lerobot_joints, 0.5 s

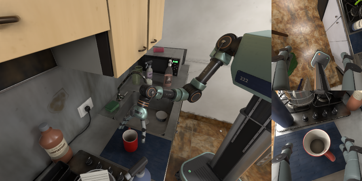R joints 26 3 88 -157 79 -120, 666 -178 256, 54 34 -77, 54 -84 1, 126, tips 0 -74 146, 12 73 146, -12 71 147. L joints 27 125 143 -62 75 -21, 328 332 543, 25 9 -96, 42 -91 2, 126, tips 0 75 145, 12 -74 147, -12 -74 147. Torso joints 818. Camera 787 232 813, -29 -78 -56, -93 36 -3
{"right_j1.pos": 25.5, "right_j2.pos": 3.2, "right_j3.pos": 87.7, "right_j4.pos": -156.5, "right_j5.pos": 78.7, "right_j6.pos": -120.4, "right_grip.pos": 100, "right_thumb_x.pos": 0.0, "right_thumb_y.pos": -74.5, "right_thumb_z.pos": 145.8, "right_index_x.pos": 11.5, "right_index_y.pos": 73.3, "right_index_z.pos": 146.4, "right_middle_x.pos": -11.5, "right_middle_y.pos": 71.1, "right_middle_z.pos": 147.0, "left_j1.pos": 26.8, "left_j2.pos": 124.5, "left_j3.pos": 143.0, "left_j4.pos": -62.2, "left_j5.pos": 75.2, "left_j6.pos": -20.6, "left_grip.pos": 100, "left_thumb_x.pos": 0.0, "left_thumb_y.pos": 75.2, "left_thumb_z.pos": 145.4, "left_index_x.pos": 11.5, "left_index_y.pos": -74.1, "left_index_z.pos": 146.5, "left_middle_x.pos": -11.5, "left_middle_y.pos": -74.1, "left_middle_z.pos": 146.5, "t1.pos": 818.2}

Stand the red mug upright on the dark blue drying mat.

{"right_j1.pos": 16.5, "right_j2.pos": 7.5, "right_j3.pos": 109.8, "right_j4.pos": -153.1, "right_j5.pos": 90.0, "right_j6.pos": -113.5, "right_grip.pos": 100, "right_thumb_x.pos": 0.0, "right_thumb_y.pos": -74.5, "right_thumb_z.pos": 145.9, "right_index_x.pos": 11.5, "right_index_y.pos": 73.7, "right_index_z.pos": 146.4, "right_middle_x.pos": -11.5, "right_middle_y.pos": 74.2, "right_middle_z.pos": 146.3, "left_j1.pos": 26.7, "left_j2.pos": 124.5, "left_j3.pos": 142.9, "left_j4.pos": -62.2, "left_j5.pos": 75.2, "left_j6.pos": -20.7, "left_grip.pos": 100, "left_thumb_x.pos": 0.0, "left_thumb_y.pos": 75.2, "left_thumb_z.pos": 145.4, "left_index_x.pos": 11.5, "left_index_y.pos": -74.1, "left_index_z.pos": 146.5, "left_middle_x.pos": -11.5, "left_middle_y.pos": -74.1, "left_middle_z.pos": 146.5, "t1.pos": 818.2}
